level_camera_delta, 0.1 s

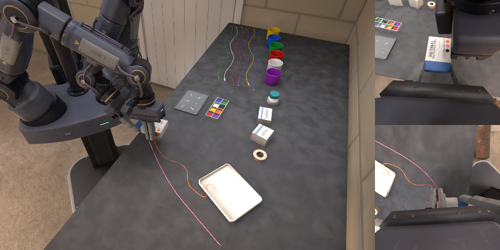R -124 627 575, 7 97 -22, -94 14 33, 4. L -168 629 646, 67 70 -22, -31 0 -95, 65. Camera 728, 0 71 71, 100 0 0

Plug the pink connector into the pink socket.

R501500502500500500496 L500500500500500500490
